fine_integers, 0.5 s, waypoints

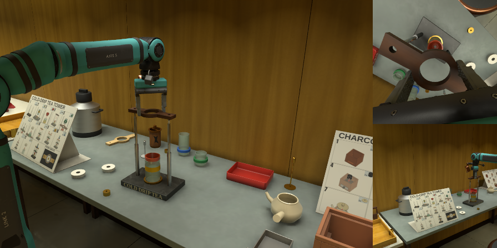R 575 -129 313, 0 0 -100, -62 78 -1, 81. Base. Camera -334 -632 610, 88 35 -32, 37 -93 1
57469,-12915,31284,-10337,29649,-77,8078,0,0,0

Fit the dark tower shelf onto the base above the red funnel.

57464,-12900,29918,-10333,29650,-78,7079,1,-1,0
